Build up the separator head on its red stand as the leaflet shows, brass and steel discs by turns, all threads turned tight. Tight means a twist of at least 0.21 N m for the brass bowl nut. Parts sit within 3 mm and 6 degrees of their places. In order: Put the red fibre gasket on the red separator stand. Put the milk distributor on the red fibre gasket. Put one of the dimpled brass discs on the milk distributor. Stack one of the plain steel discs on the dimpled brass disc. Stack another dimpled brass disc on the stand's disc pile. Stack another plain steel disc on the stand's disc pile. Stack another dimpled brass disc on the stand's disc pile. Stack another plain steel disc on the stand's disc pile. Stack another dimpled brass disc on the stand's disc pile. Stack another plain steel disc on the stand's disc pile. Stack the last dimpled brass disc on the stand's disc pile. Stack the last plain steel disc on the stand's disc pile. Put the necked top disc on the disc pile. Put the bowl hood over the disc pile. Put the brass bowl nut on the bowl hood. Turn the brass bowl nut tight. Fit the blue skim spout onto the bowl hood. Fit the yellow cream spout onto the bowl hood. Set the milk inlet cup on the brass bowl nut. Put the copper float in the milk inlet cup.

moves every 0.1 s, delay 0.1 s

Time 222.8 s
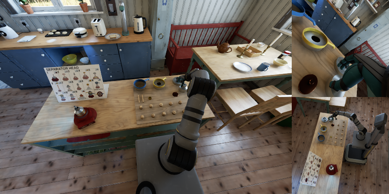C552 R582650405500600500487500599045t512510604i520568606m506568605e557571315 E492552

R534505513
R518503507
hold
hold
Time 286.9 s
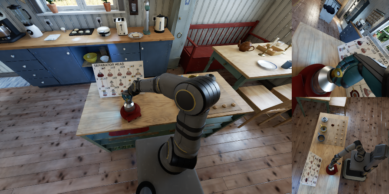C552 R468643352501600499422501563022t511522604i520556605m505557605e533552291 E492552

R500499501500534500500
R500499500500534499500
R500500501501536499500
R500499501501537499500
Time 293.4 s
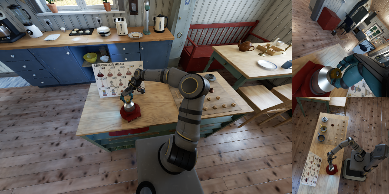C552 R468642352500600499405499469033t513517605i520562605m505563606e545568313 E492552

hold
hold
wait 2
Rt500505500i500496500m500495500
Rm500494500
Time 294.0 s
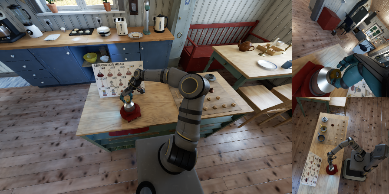C552 R468642352500600499405499469033t513517605i520562605m505563606e545568313 E492552

Rt500501500i500496500m500494500
Ri500496500m500494499
Ri500496500m500496499
Ri500496500m500500499
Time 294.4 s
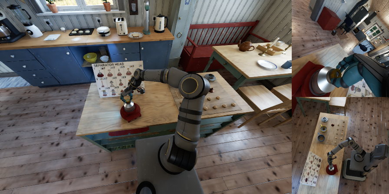C552 R468642352500600499405499469026t513518605i520557605m505556606e545568313 E492552

R501500501i500496500
Rt500510498i499497499m500495498
Rt501519495i499493498m500490497
Rt501521494i499492497
R501500500500508500500i499491497m499490497
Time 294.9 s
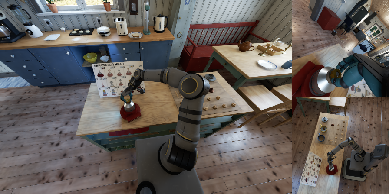C552 R468642352500600499405499469023t513520604i520555605m506555605e545568313 E492552

R500499500500529500500
R500499500500550499500
R501500500500565499500
R501501500500566499500t502522493i498491497m500489495
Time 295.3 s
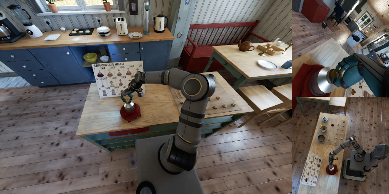C552 R468642352500600499400500502022t512520604i520554605m505555605e545563308 E492552

R502501501500558500500t503525492i498490497m500488495
R502500501501547500500t504527491i498488496m500486494
R502500500501540500500
R501500500500536500500
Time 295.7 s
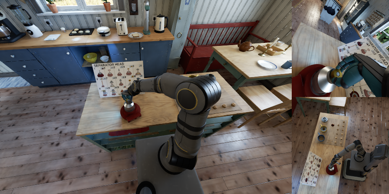C552 R468643352500600499418501557021t512521604i520554605m506555605e535553292 E492552

R501500499500535500500
R501500499500534500500
R501500499500534500500
R501500500500536499500
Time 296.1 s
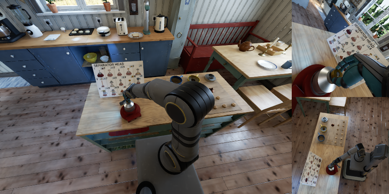C552 R468643352500600499450501586021t511521604i521554605m506556605e526550282 E492552

R501500500500546499500e481504499
R501500500501558498500
R501500500501567498500t506525491m498484494
R501500500501571498500
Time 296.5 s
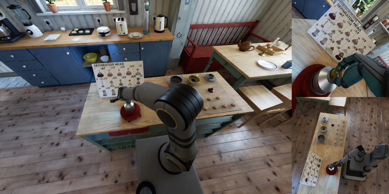C552 R468643352499600498500502600021t512521604i521554605m506556605e520551281 E492552

R501500500501572499500
R501500499500571499500
R500500499500561499500
R500500498499548499500
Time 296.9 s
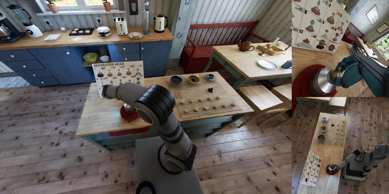C552 R468642353499600500571501570021t512521604i520554605m504556606e507558286 E492552

R501500498499530499500
Rm500483492
R501500498500506499500
Rt510524491
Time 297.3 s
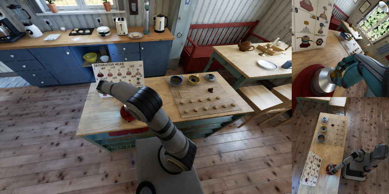C552 R466640355499600500591501541020t509522604i521553605m505557606e497561292 E492552

hold
hold
R501499498499509500500
R501499498499518500500t511524491i496488496
R501500498499522500500
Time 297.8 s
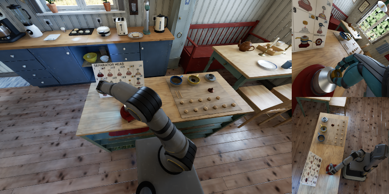C552 R468643352500600500591500541020t509522604i522553605m505557606e499565291 E492552

R501500498499519500500
R501500498499512500500t512525491m499482492
hold
hold
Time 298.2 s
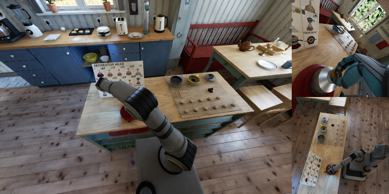C552 R466640355500600500598500520021t509522604i521554605m505557606e494565295 E492552

hold
Rt510519494i497490497m500486494
R500500498500501500500t504507499i499497499m500495498
Rt500499500i500501500m500501500
Rt500499500i500501500
Rt500498500i500501500m500501500
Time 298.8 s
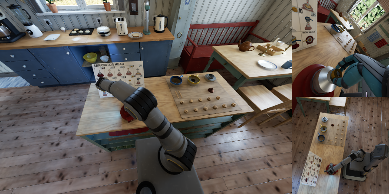C552 R466640355499600500598501517023t509521604i522556605m505558606e493565296 E492552

Rt500498500i499501500m500502500
Rt501495500i499504500m500505500
R501499500t502495500i499506499m500506499
Rt503496500i499506499m500503499
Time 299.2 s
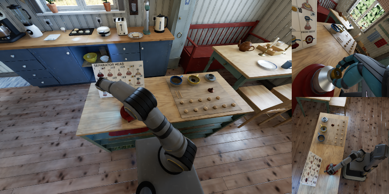C552 R468643352499600500598500519029t509518604i521559606m505561606e497568294 E492552

Ri499503500
Rt502500500
Ri500499500
R501499500i500499500
R501494500
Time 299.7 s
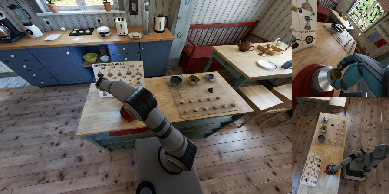C552 R468643352500600500598500519036t512515604i520564605m505564605e497568294 E492552

R501488500
R501483501
R501481501
R501486501
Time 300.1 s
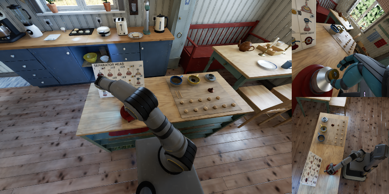C552 R468640352500600500598500519036t512515604i520564605m505564605e497568294 E492552

hold
hold
R501499500
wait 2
Rt500499500i500501500
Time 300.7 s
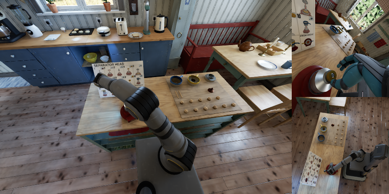C552 R468636352500600500598500519036t512515604i520564605m505564605e498567293 E492552

Rt500494502i500508502m500504501
Rt500485501i499515501m499512501
Rt500480500i498521499m499520501
Rt500481498i498515498m498521499
Ri499510498
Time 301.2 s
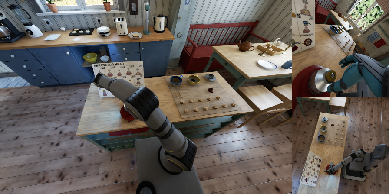C552 R468636352500600500598500519071t512498605i519583606m505580607e498567293 E492552

hold
hold
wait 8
R514497503500503500500t500507501i500494501m500496500
R527495505500507500500t500513501i500489501m500491500
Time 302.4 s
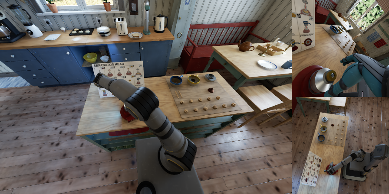C552 R468636352500600500598500519081t512490603i518589604m503590605e498567293 E492552

R542492507500511500500t500515501i500486501m500488500
R551491509500513500500t500512500i500488500m500488500
R555491509500515500500t500512500i500489500m500488500
R556491509500515500500t500513500i500489500m500488500
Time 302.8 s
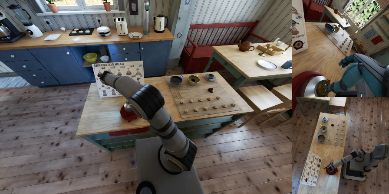C552 R478634354499600500600500510058t512505605i518574606m503577605e503563293 E492552

R550491508499513500500t500513500i500488500m500488500
R542492507499511499500t500510500i500490500m500488500
R528495505t500503500m500495500
Rt500502500m500495500
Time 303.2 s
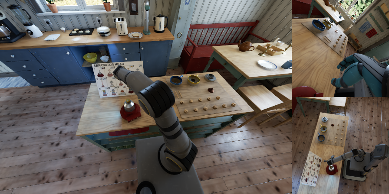C552 R495632357499600500600501494029t512519605i518560606m503562605e509560293 E492552

R505499501500501500500t501503499i500496499m500499500
Rt501510497i499492498m500496499
Rt500501500i500499500m500499500
Ri500503501m500499500
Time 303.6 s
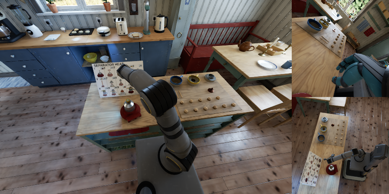C552 R498631357500600500600500491019t513524604i518554605m503558605e510559293 E492552

R501501501
R502504505500498502500i500502500
R504510512499493505500t500499500
R507517522498488510500
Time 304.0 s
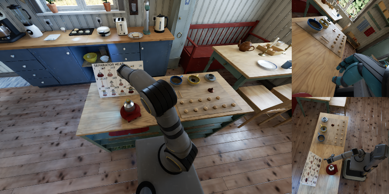C552 R498631358499600500600500491021t513523604i518556606m503557605e510559293 E492552

R511524532497481514500
R515529542498475517500
R520533550500469518500
R526534557504464519500
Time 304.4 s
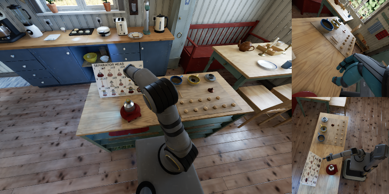C552 R500638366487599495599513509022t512522604i518557605m503557605e512560297 E492552

R535532562509460517500
R544528564515458514500
R554521565521457508500
R564515563527458502500
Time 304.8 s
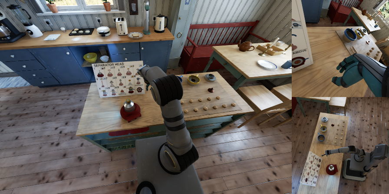C552 R509649385471595492582529549022t512522604i518557605m503557605e519563305 E492552

R574507558531461495500
R582500551533466488500
R586493542534472481500
R588488533533478476500e538507506
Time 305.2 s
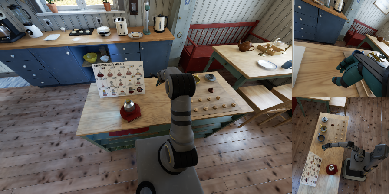C552 R527653403471596505555513582022t512522604i518557605m503557605e533565311 E492552

R585485523531484474500e534507503
R580483515527490473500e532506501
R569484507522495475500e527505500
R555486502517498479500e521504499
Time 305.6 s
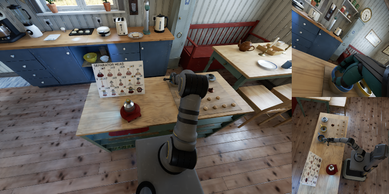C552 R558648415494593537529466590022t512522604i518557605m503557605e544567312 E492552

R538490500512499485500
R522494500
R510498500503500496500
hold
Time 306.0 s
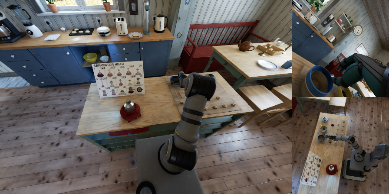C552 R573645416510585551518448583022t512522604i518557605m503557605e550568312 E492552

hold
hold
R498510500
R496521501
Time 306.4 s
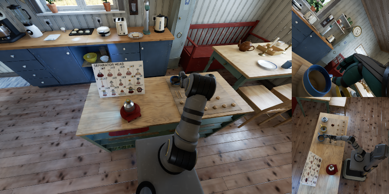C552 R574644416511585552518447583022t512522604i518557605m503557605e550568312 E492552

R495531502
R494536502
R495537502
R495536501
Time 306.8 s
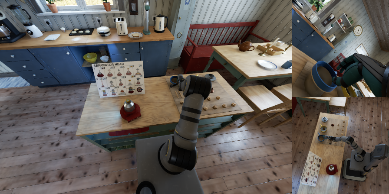C552 R573654416511585552518447583022t512522604i518557605m503557605e550572316 E492552

R497533501
R498529501
R499519501
R499510500
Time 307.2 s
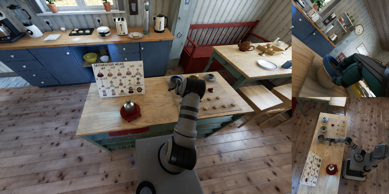C552 R572665417511585552518447583022t512522604i518557605m503557605e550579321 E492552

hold
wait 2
Rt500503500i500498500m500498500
Rt500505500i500495500m500495500
hold
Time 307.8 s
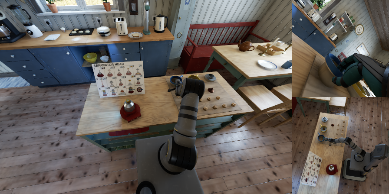C552 R572666417511585552518447583021t513523604i518556605m503557605e550581322 E492552

Rt500504500i500495500m500495500
Rt500504500i500495500m500495500
Rt500504500i500495500m500495500
Rt500504500i500495500m500495500
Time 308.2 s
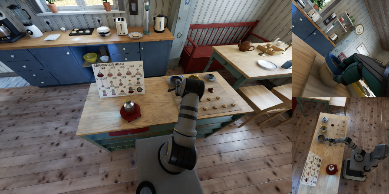C552 R572666417511585552518447583009t513528604i518550605m503550605e550581322 E492552

Rt500504500i500495500m500495500
Rt500504500i500499500m500495500
Rt500501500i500498500m500499500
Rt500504498i499495498m500499498
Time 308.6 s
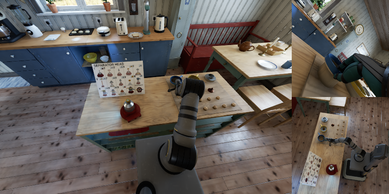C552 R572666417511585552518447583001t513532605i518546606m503545606e550581322 E492552

Rt501508497i499492497m500498498
Rt501509497m500497498
Rt501509497
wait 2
R501493500
R501487500
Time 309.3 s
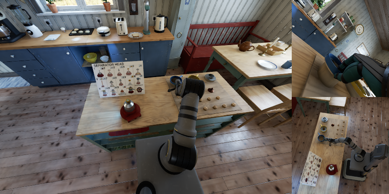C552 R572666417511585552518447583000t513533604i517544605m503545605e550581322 E492552

R500479500
R500477500
R500481500
hold
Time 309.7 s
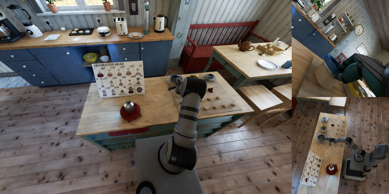C552 R572660417511585552518447583000t513533604i517545605m503546605e550577320 E492552

hold
hold
hold
R496485499
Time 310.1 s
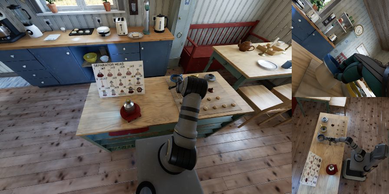C552 R572659417511585552518447583000t512533604i517545605m503546605e550576319 E492552

R491471498501501499500
R479457494501502499500
R468452490501504499500
R456453485501504499500
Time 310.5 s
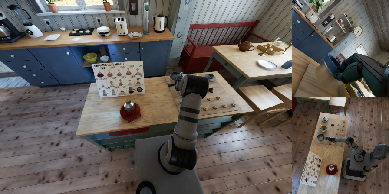C552 R568650416512585552519447582000t512533604i517545606m503546605e547571316 E492552

R449456482502504499500
R444460478502504499500
R442464476502504499500
R440468474501504499500
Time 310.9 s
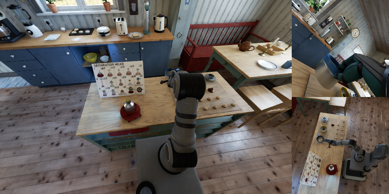C552 R552636410515583553522445581000t512533604i517545606m503546605e536561306 E492552

R439471472501504499500
R438474470501504499500
R438476468501504499500
R439479466501505499500
